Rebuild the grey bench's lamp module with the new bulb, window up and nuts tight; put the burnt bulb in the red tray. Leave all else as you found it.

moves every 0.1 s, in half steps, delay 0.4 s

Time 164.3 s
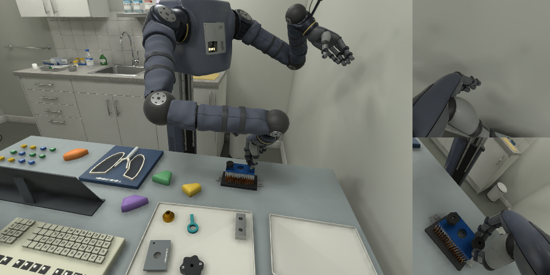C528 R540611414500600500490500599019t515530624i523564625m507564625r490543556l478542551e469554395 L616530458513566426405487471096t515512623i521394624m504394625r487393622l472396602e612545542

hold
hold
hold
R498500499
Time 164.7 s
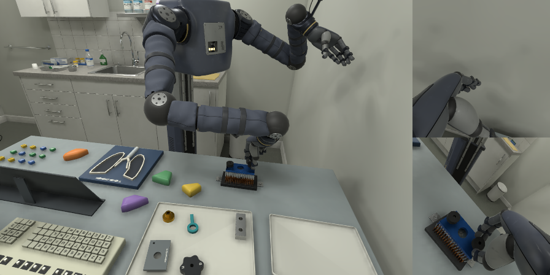C528 R540612414500600500490500599019t514529624i523563625m507564625r490543556l478542551e470555395 L616530457513566426405487471096t515512623i521394624m504394625r487393622l472396602e612545542

hold
Rt502513496i500495499m499493497
Rt502511497i500496499m499494498
Rt502509498i500497499m499495498
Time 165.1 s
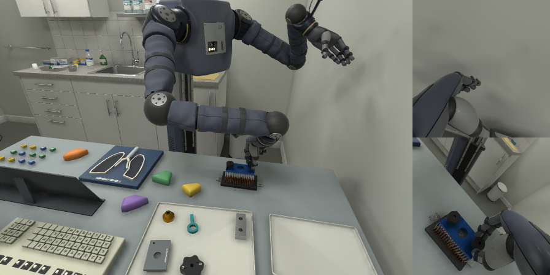C528 R540612414500600500490500599019t514529624i523563625m507564625r490543556l478542551e470555395 L616530457513566426405487471096t515512623i521394624m504394625r487393622l472396602e612545542

Rm500495498
R498504499
R498510499500502500500
R498510499500534500500
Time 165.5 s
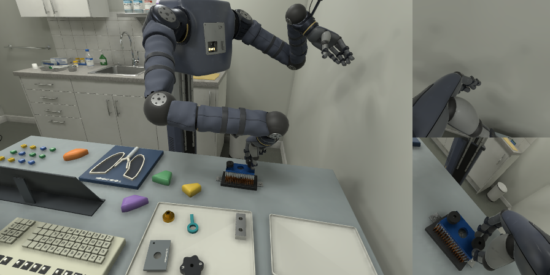C528 R540612414500600500490500599019t514530624i524564625m506564625r490543556l478542551e470555395 L616530457513566426405487471096t515512623i521394624m504394625r487393622l472396602e612545542

R498506499500576500500t501511497i499496499m500494498
R498502499498598499500t501512496i499495499m500493497
R498502499498602499500t502513496m500492497
R498502499500604500500t502512497
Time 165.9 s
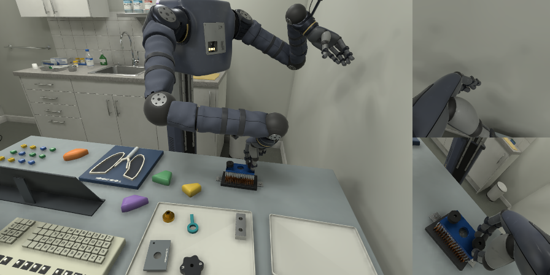C528 R540613414500600500493500600019t515530624i524563625m506564625r490543556l478542551e469555395 L616530458513566426405487471096t515512623i521394624m504394625r487393622l472396602e612545542

R499502497501604498500
R500502500501602498500e429514532
R500502500501600498500e445542559
R500502500498602499500
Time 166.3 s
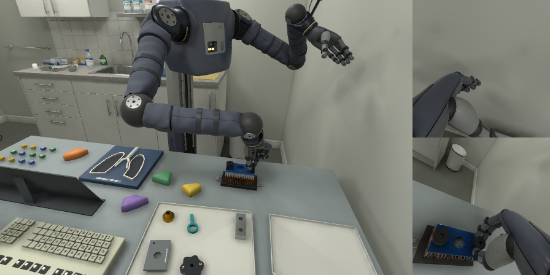C528 R540614414499600500560501580018t514531623i524564625m506565625r490543556l478542551e453557397 L616530458513566426405487472096t515512623i521394624m504394625r487393622l472396602e612545542

R500502500498604499500e482570587
R501502498498604499500
R501500498500604500500
R499500497499606502500
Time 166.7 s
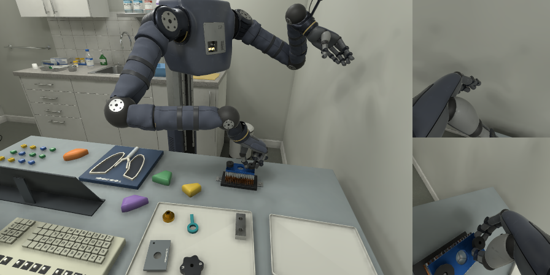C528 R540614414500600501598500518018t515531624i524564625m506565625r490543556l478542551e438561404 L616530458513566426405487472096t515512623i521394624m504394625r487393622l472396602e612545542

R499502497497606501500
R499502497497604501500
R499502497499604502500e589530578
R499502497499604502500e594516551
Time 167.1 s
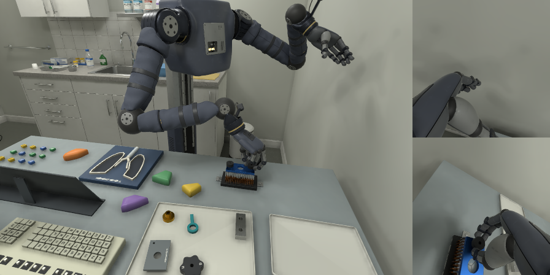C528 R540614414500600501583500445019t516530624i524563625m506564625r490543556l478542551e438576424 L616530458513566426405487471096t515512623i521394624m504394625r487393622l472396602e612545542

R499500497499602502500t499511497m499494498
R497500497499588502500t500505498i500498499m500497499
R496500499499570502500t500501500i500501500m500501500e569496527
R496500501499542502500t501499500i500503500m500502500
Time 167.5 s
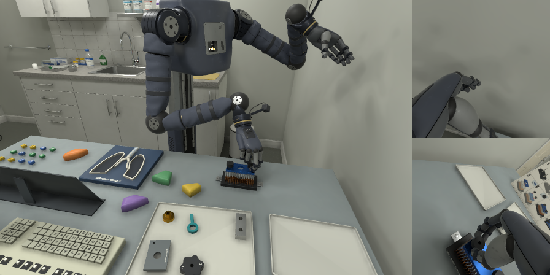C528 R540614414501600501520501402019t516530624i524563625m506564625r490543556l478542551e455587446 L616530458513566426405487471096t515512623i521394624m504394625r487393622l472396602e612545542

R498500499499516502500t500498500i500504500m500504500
Rt500497500i500504500m500504500
hold
hold
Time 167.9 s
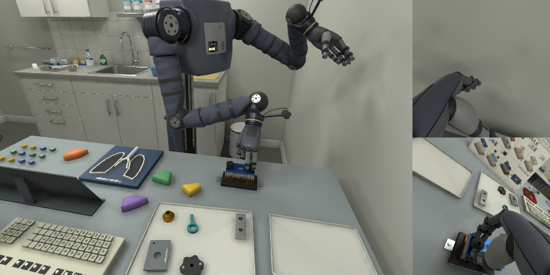C528 R540614414500600500461500408021t516528624i524564625m506564625r490543556l478542551e473588455 L616530458513566426405487471096t515512623i521394624m504394625r487393622l472396602e612545542

hold
Rr500498503l500499501
R502500501i500501500r500498506l501498505
Rt499500500r500498506l500498504
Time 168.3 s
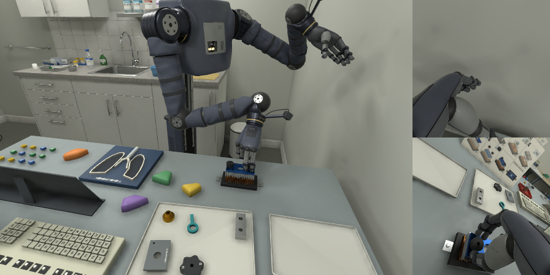C528 R540614414500600500458500409028t516525624i524568625m506568625r490543556l478542551e475587456 L616530457513566426405487471096t515512623i521394624m504394625r487393622l472396602e612545542

Rm500501500r500500503l501498506
Rr500500502
Rr500500502l501500504
R500500500500486500500r500500502l500500502e484502486
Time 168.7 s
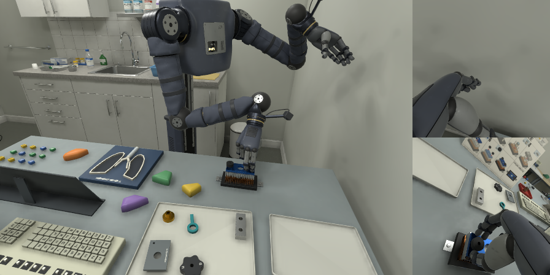C528 R540614414500600500458500409029t516525624i524569625m506569625r490540560l478540554e475587456 L616530457513566426405487471096t515512623i521394624m504394625r487393622l472396602e612545542

R499498497501446498500r500500502
R497498497501410498500r500500502
R498498499500394500500e394490428
R497498501500390500500
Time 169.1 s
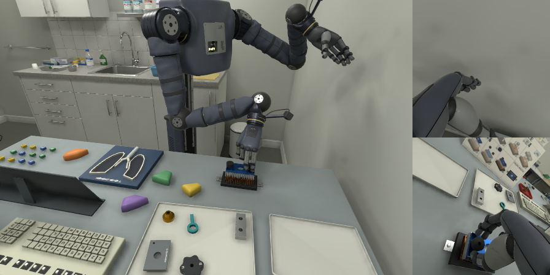C528 R540614414500600500459500409030t515525624i524569625m506570625r490540564l479539559e475587456 L616530458513566426405487471096t515512623i521394624m504394625r487393622l472396602e612545542

R499500502500390500500
R502500501501390498500e408446395
R500498500503390499500
R498498499503390499500
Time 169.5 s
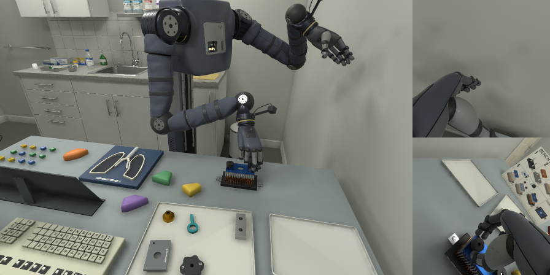C528 R540613414499600500523500403030t515525624i524569625m506570625r490540566l478539559e459587445 L616530458513566426405487472096t515512623i521394624m504394625r487393622l472396602e612545542

R500498500503390499500
R498498499503392499500
R501498498503400497500
R501498496503406497500
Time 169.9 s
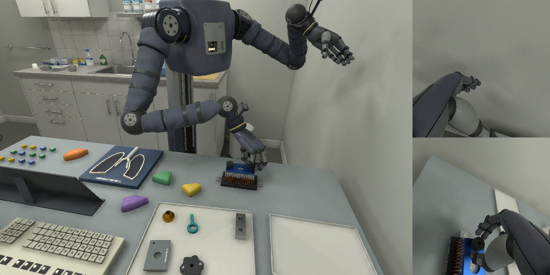C528 R540614414499600500587501451030t515525624i524569625m506570625r490540566l479539559e441576424 L616530458513566426405487471096t515512623i521394624m504394625r487393622l472396602e612545542

R501498496501408498500
R501498498500406500500
R500498500502402501500
R502498501502396501500
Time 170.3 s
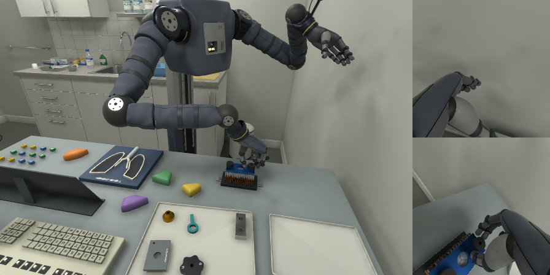C528 R540614414499600500598501517030t515525624i524569625m506570625r490540566l479539559e438559403 L616530457513566426405487471096t515512623i521394624m504394625r487393622l472396602e612545542

R502498501502392501500t500505500i499493500m500495500
R502498501502390501500i499491500
R502498501502414501500t500505500i500496500
R502498501502456501500t500499500i500501500m500495500
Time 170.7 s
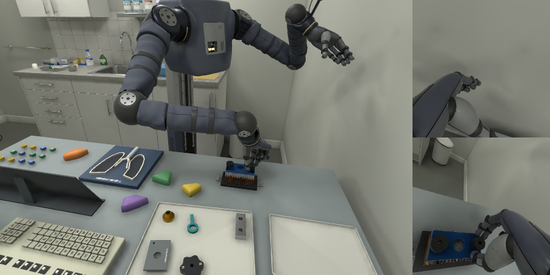C528 R540614414500600499556501583030t515525624i524569625m506570625r490540566l479539559e449554396 L616530457513566426405487471096t515512623i521394624m504394625r487393622l472396602e612545542

Rm500495500
Rt500505498i499495499m500499499
Rt501511497i499493499m500498498r500500497l501500497
Rt500507498i500495499m500499498
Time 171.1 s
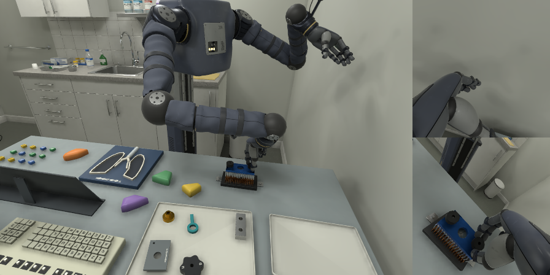C528 R540613414500600500492500600022t515528625i524565626m506565625r490540566l479539559e468554394 L616530458513566426405487471096t515512623i521394624m504394625r487393622l472396602e612545542

R500500500499506502500t501508499i500495499m500497499r500500497
R498500499498542499500t501509498i499494498m500496498r500500497l501500497
R498500499498582499500m500496499e422502498
R498500499500600500500t501510498m500496499r500500497
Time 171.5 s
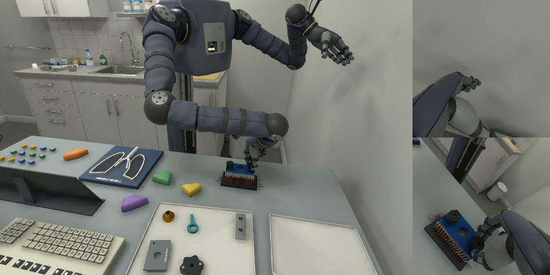C528 R540613414500600501490500599020t515529624i524564626m506564625r490540564l479539558e470554394 L616530457513566426405487471096t515512623i521394624m504394625r487393622l472396602e612545542

R498500499501604498500t503512497i499493498m500495499r500500497l500500498
R500502500501602498500t503513497i499492498m500494498l500500498
R500502500500600500500r500501498l500501498
R499500502500598500500t504513497r500501498e435528540
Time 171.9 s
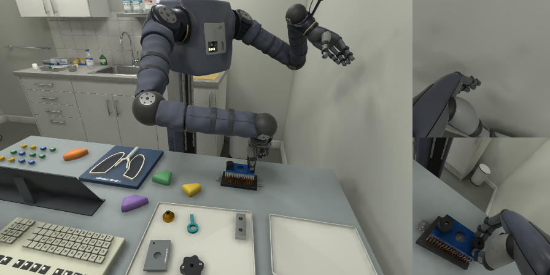C528 R540613414499600499530501595019t514529624i524564625m506563625r490540561l479539555e462554394 L616530458513566426405487471096t515512623i521394624m504394625r487393622l472396602e612545542

R499500502501598498500t504513496m499494498l500501499e446556568
R499502502499600497500
R499502502498602499500i498492498r499501499l500501499e482572587
R500500500498604499500
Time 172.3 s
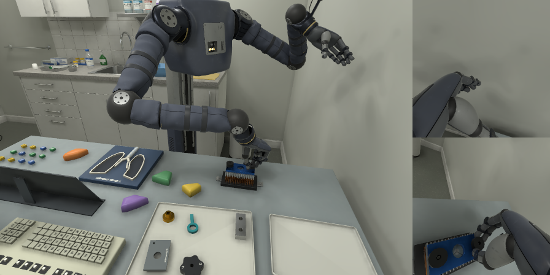C528 R540613414499600500582501557018t514530624i525564625m507563625r491540558l479539553e445554397 L616530458513566426405487471096t515512623i521394624m504394625r487393622l472396602e612545542

R500500500500606500500
R502500501499606502500i498491497m500495498r500502499l500501500
R500500500497606501500
R500500500497604501500
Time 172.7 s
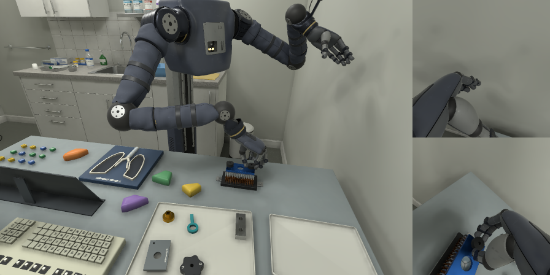C528 R540613414500600501598500478018t515530624i524564626m506563625r490541557l479541551e436567412 L616530457513566426405487471096t515512623i521394624m504394625r487393622l472396602e612545542

R500500500499604502500e593532580
R500500500499604502500
R501500498499604502500t502512497i499492498m500497499e606510561
R500500500499590502500t501505499i500497500m500499500
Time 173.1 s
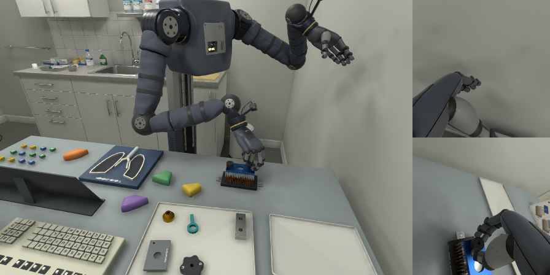C528 R540613414501600501554500416018t515530624i524564625m506562625r490543556l478542551e445583436 L616530458513566426405487471096t515512623i521394624m504394625r487393622l472396602e612545542

R500500500499568502500t501500500i500501500m500501500e572496526
R500500500499540502500t500499500i500503500m500502500
R500500500t501497500i500504500m500503500
Rt501497500i500504500m500504500
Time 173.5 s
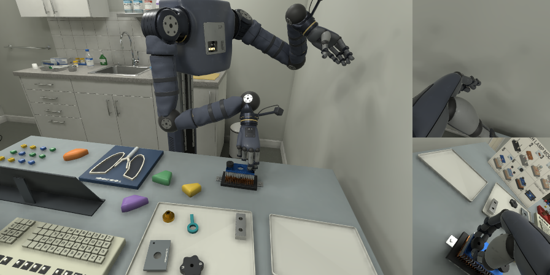C528 R540613414501600500481501402019t515529624i524563625m506562624r490543556l478542551e465588452 L616530458513566426405487471096t515512623i521394624m504394625r487393622l472396602e612545542

hold
R500500500500498500500
R500500500500464500500i500501500m500502500r500499502l500500503e464502475
R500498500500420500500r500498506l501498505
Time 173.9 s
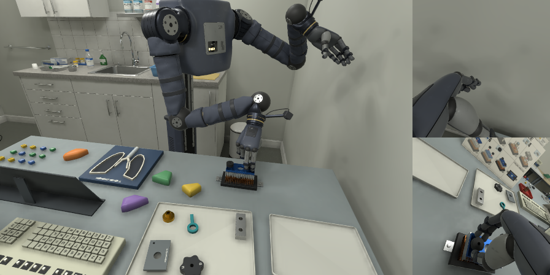C528 R540614414500600500458500409024t515526624i524567626m506565625r490543556l478542551e475587455 L616530457513566426405487471096t515512623i521394624m504394625r487393622l472396602e612545542

R498498499500396500500r500498504l500499503
R498498499500390500500r500498506l501498505e393482419
R497500501500390500500r500499505
R499500502502390501500
